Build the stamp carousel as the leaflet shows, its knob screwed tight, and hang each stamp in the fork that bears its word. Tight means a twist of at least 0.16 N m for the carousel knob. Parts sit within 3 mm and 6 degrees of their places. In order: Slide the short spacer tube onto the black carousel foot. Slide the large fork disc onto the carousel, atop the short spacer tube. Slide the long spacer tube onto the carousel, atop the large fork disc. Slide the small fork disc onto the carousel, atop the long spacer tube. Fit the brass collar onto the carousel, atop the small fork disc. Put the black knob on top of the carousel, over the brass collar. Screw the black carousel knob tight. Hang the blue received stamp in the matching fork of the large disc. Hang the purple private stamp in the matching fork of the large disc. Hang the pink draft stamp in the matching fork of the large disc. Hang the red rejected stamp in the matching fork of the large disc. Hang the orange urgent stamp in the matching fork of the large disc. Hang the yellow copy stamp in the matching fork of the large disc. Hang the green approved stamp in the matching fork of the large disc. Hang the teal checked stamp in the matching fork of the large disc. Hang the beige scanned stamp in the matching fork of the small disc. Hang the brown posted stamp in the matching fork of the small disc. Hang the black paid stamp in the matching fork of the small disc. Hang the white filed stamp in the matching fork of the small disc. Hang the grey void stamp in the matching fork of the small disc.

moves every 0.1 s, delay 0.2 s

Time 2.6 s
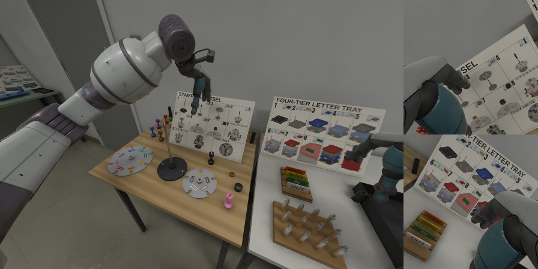C534 R613572314500600500538500593119t521486652i530630654m506630655e657572203 L502552388500600500461500408119t522514652i530370654m506370654e392552340 E522535

hold
Re502493497
Re505483493
Re507477490
Re507476488
Re505477491
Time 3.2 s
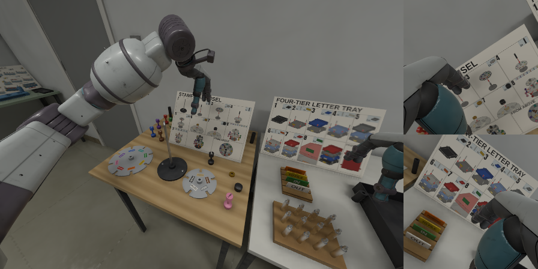C534 R613572314500600500538500593119t521486652i530630654m506630655e658568202 L502552388500600500461500408119t522514652i530370654m506370654e392552340 E522535

Re505478490
Re504479491
Re503480493
Re503481492
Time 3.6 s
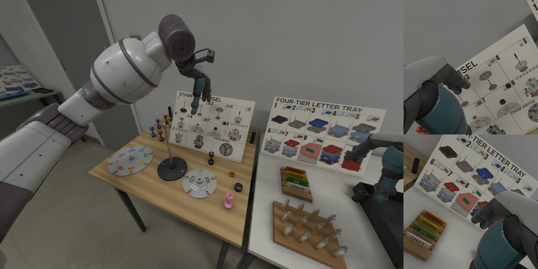C534 R613572314500600500538500593119t521486652i530630654m506630655e661558198 L502552388500600500461500408119t522514652i530370654m506370654e392552340 E522535

Re502482493
Re502482493
Re502482493
Re501485496
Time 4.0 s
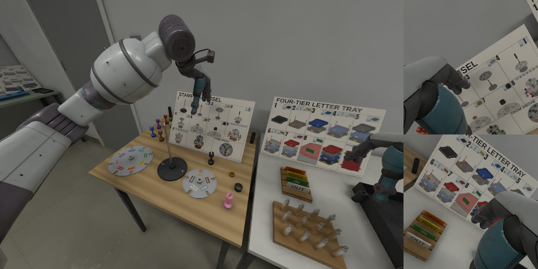C534 R613572314500600500538500593119t521486652i530630654m506630655e662550195 L502552388500600500461500408119t522514652i530370654m506370654e392552340 E522535

Re501486495
Re501484494
Re501485494
Re500486497
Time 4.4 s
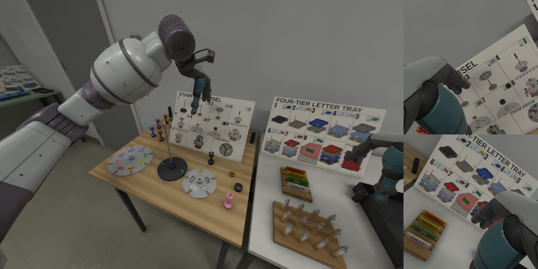C534 R613572314500600500538500593119t521486652i530630654m506630655e663543193 L502552388500600500461500408119t522514652i530370654m506370654e392552340 E522535

Re500486497
Re500488497
Re500487496
Re500486496
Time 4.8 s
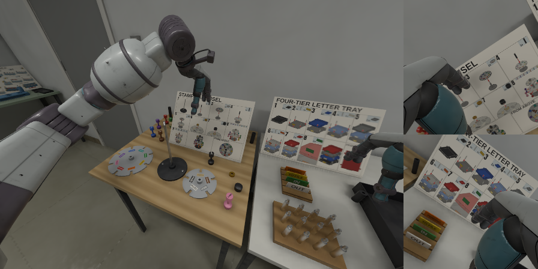C534 R613572314500600500538500593119t521486652i530630654m506630655e663537191 L502552388500600500461500408119t522514652i530370654m506370654e392552340 E522535

Re500488497
Re500488498
Re499488497 Le500498500
Re498487498
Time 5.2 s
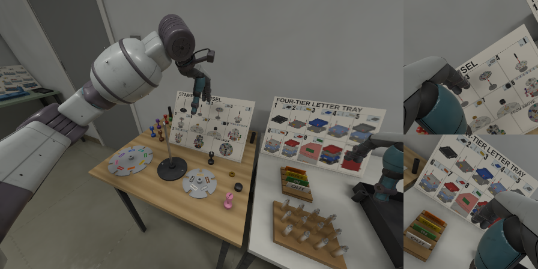C534 R613572314500600500538500593119t521486652i530630654m506630655e663531190 L502551388500600500461500408119t522514652i530370654m506370654e392551340 E522535

Re499487497
Re499488497
Re499487497
Re498487499
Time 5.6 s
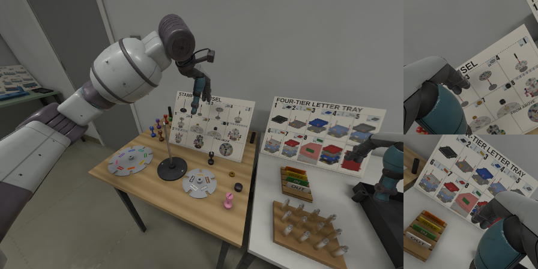C534 R613572314500600500538500593119t521486652i530630654m506630655e662526189 L502552388500600500461500408119t522514652i530370654m506370654e392551340 E522535

Re498485498
Re498487498
Re498487498
Re498487498
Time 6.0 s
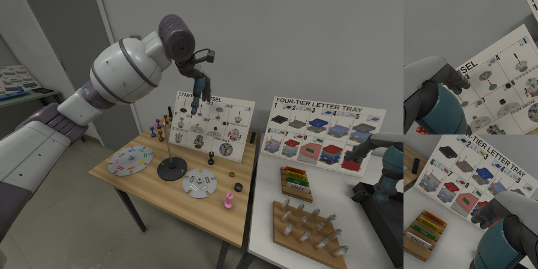C534 R613572314500600500538500593119t521486652i530630654m506630655e662520188 L502552388500600500461500408119t522514652i530370654m506370654e391551340 E522535

Re497484499
Re497485499
hold
hold
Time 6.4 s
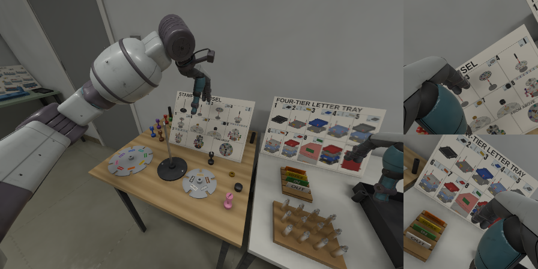C534 R613572314500600500538500593119t521486652i530630654m506630655e660514188 L502552388500600500461500408119t522514652i530370654m506370654e391551340 E522535

hold
hold
Ri499500500m500492500
Ri496500500m500468494
Ri493500499m501439471
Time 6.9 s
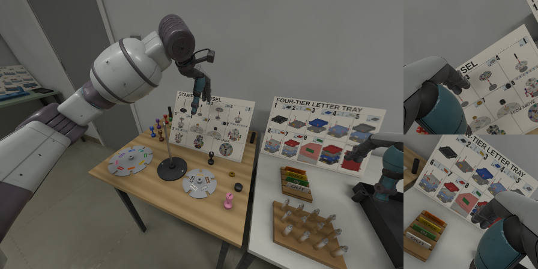C534 R613572314500600500538500593119t521486652i530630654m506630655e660512187 L502552388500600500461500408119t522514652i530370654m506370654e391551340 E522535

Ri493500499m502438446
Rm502464453
Rm501488475
Rm501497491
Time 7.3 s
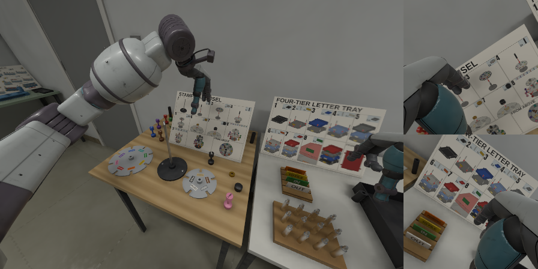C534 R613572314500600500538500593088t521486652i522629653m507560612e660512187 L502552388500600500461500408119t522514652i530370654m506370654e391551340 E522535

Rm501499494
hold
R499500502t500502501i500491502 L499500499500501500500
R496500510500498500500t500505501i500488502m500500499e501501510 L494498493500503500500
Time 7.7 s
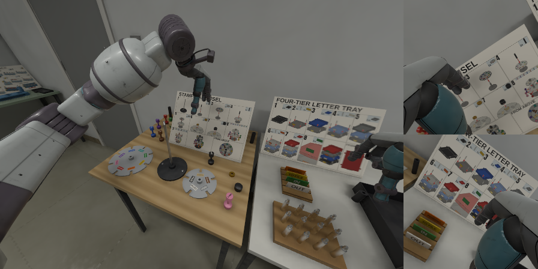C534 R613572314500600500538500593086t521486652i521629653m509554595e660512187 L502552388500600500461500408119t522514652i530370654m506370654e391551340 E522535

R492500520501496500500t500508501i500487501e501504521 L487496486500506500500
R488500531501494500500t500510501i500489500e501506532 L479495478500510500500
R485500539501492500500t500512501i500490500e500508540 L472495471500513500500
R482500543500491499500i500490500e498503544 L468495466499516500500
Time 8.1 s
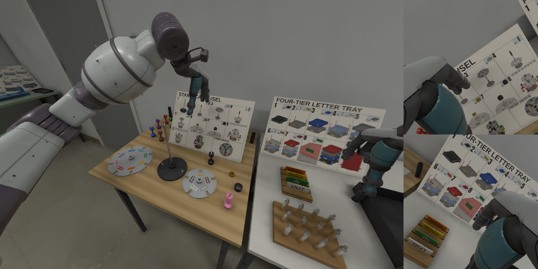C534 R611572320500600500534500594073t521492653i522615655m509555593e660512192 L498550384500600501455501411119t522514652i530370654m506370654e388551338 E522535

R481498543501490499500i500489500e494494543 L466496463499517500500
R481497543501490499500t500502498i500489500 L465497462499517500500
R481497542501490499500t500505499i500489500 L464498461498517500500
R480498542502490499500t500508499i501490500 L465500461498517500500
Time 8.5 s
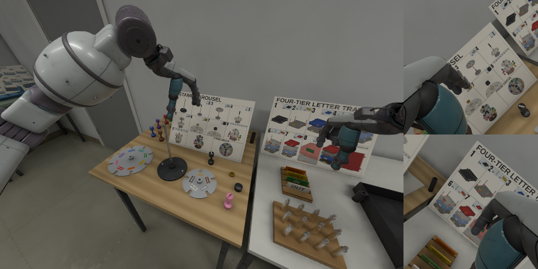C534 R603572338501600500520500598055t522503654i522601654m509555593e659513211 L484549369500600502435501424119t522514652i530370654m506370654e371549327 E522535

R480499543502490499500t499510500i500495500e487494540 L465502462498518499500
R480501542502490499500t499510500i500497500e485494540 L465502462498518499500
R480502542502490499500t500511500e485497538 L465503462499517500500
R482505541502491500500t500511500 L465505462499517500500
